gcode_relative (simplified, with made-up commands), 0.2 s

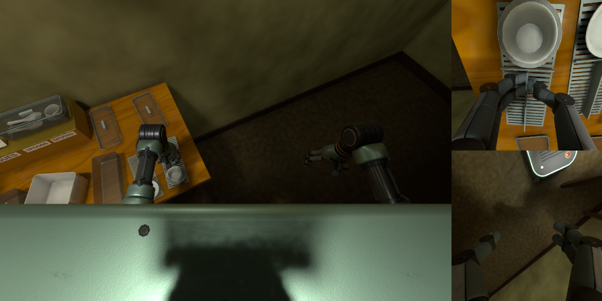R 364 -360 147, 0 0 -100, 33 94 0, 87, tips 0 -53 146, 12 52 147, -12 51 147. L 426 237 43, 0 0 -100, -34 94 0, 0, tips 0 7 145, 12 -7 146, -12 -7 146. Base. Head 0 65. Camera 113 -1 834, 42 0 -91, 0 -100 0

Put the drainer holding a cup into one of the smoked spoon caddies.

T1 G91 G1 X0.0 Y0.0 Z0.0 A0.0 B0.0 C0.0 S87.6
T2 G91 G1 X9.2 Y1.7 Z28.6 A0.0 B0.0 C2.7 S0.4
